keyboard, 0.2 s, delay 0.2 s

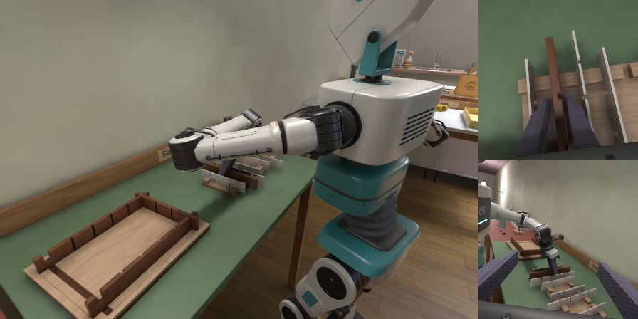R 393 213 1054, -91 7 -41, -42 -3 91, 128. L -51 491 877, -37 90 22, 53 0 85, 27. Base. Camera 538, 1 44 90, 100 -2 0

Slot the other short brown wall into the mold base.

L> r4 x27
